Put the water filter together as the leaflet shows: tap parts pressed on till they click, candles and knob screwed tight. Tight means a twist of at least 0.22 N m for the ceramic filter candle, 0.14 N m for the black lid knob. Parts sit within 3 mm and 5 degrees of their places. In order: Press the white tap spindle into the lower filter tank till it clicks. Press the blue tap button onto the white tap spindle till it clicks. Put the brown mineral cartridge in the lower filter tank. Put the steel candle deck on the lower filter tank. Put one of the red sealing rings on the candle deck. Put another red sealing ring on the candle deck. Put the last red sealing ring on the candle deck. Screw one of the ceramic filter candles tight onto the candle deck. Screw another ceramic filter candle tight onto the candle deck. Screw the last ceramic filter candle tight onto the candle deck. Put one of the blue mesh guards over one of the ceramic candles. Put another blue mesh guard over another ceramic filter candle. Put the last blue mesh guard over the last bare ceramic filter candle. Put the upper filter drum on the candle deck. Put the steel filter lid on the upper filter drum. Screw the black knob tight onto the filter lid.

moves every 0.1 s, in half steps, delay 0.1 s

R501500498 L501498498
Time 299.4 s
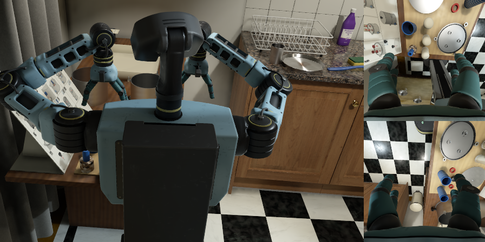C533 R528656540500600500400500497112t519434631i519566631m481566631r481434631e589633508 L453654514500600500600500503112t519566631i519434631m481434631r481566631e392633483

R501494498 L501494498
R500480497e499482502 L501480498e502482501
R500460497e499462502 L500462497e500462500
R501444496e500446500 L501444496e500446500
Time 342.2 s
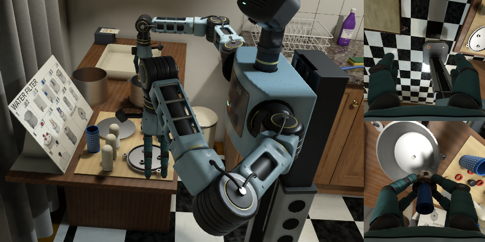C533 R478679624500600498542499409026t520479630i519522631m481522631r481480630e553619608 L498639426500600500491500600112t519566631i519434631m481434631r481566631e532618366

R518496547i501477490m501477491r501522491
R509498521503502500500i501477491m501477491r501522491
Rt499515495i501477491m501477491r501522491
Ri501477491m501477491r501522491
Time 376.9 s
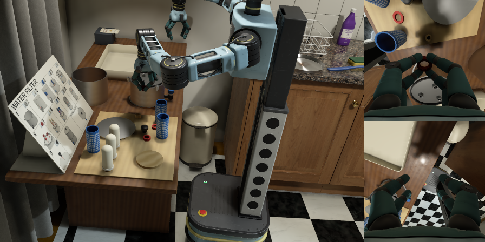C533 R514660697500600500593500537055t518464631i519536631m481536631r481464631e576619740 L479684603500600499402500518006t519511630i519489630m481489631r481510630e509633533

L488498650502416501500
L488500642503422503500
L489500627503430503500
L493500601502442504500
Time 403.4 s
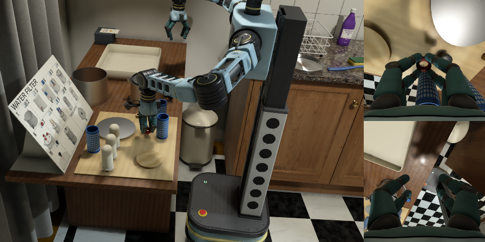C533 R514660697500600500593500537055t518464631i519536631m481536631r481464631e576619740 L486703551500600500471500596004t519508631i519488631m481488631r481510631e538630497

L490410573500478500500
L486436606500468497500
L480460638500460497500e400506581
L479474655501454498500e394510604
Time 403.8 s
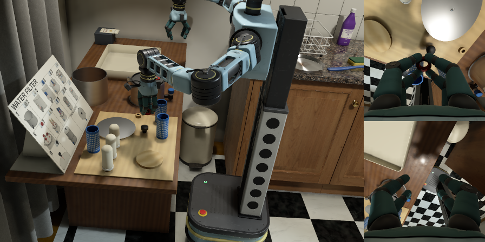C533 R514660697500600500593500537055t518464631i519536631m481536631r481464631e576619740 L485687561499600500462500592004t519508631i519488631m481488631r481510631e532629500

L477484664500450500500
L478492668502450501500
L478496668500450503500
L480498666500450503500
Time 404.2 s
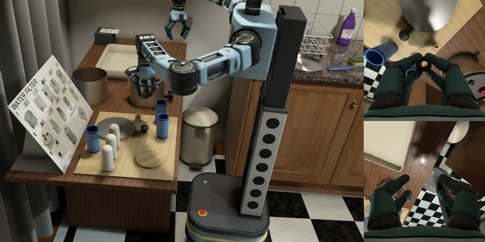C533 R514660697500600500593500537055t518464631i519536631m481536631r481464631e576619740 L481684587501600500438501579004t519508631i519488631m481488631r481510631e515630519

L479498661502452501500
L481498649502456501500
L484498620503464503500
L489498590503472503500
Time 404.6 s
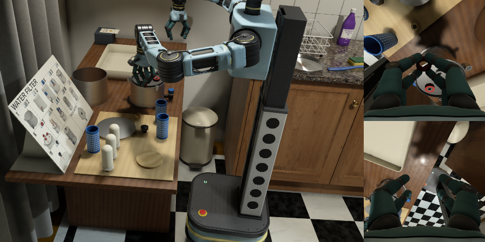C533 R514660697500600500593500537055t518464631i519536631m481536631r481464631e576619740 L478683614501600499419501559004t519508631i519488631m481488631r481510631e506632543

L494498553
hold
hold
hold
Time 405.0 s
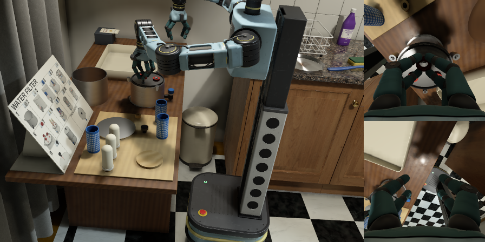C533 R514660697500600499593500537055t518464631i519536631m481536631r481464631e576619740 L476683626501600500413501549004t519508631i519488631m481488631r481510631e505632555

hold
Lt499497499i501507497m501506498r501494498
hold
hold
